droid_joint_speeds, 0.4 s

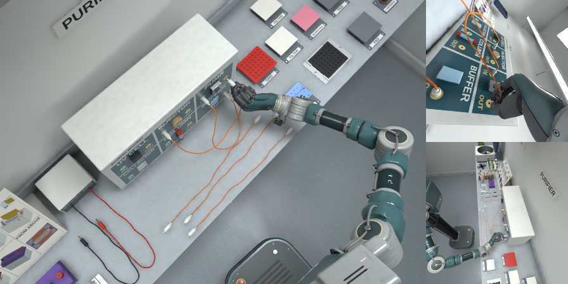R joints 39 60 -64 79 37 40 -45, 661 -270 195, 100 4 0, -4 94 33, 0, tips 15 37 124, 23 53 124, 5 45 114, -10 40 66, -21 39 60. Torso joints 796. Base. Camera 292 161 1483, 20 -19 -96, -66 -76 1

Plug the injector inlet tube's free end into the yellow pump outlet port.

[0.01, -0.04, -0.01, -0.05, -0.02, 0.02, 0.01, 1.00, 0.000, 0.000, 0.000, 0.000, 0.000, 0.000, 0.000, 0.000, 0.000, 0.000, 0.000, 0.000, 0.000, 0.000, 0.000, 0.000, 0.000, 0.000, 0.000]
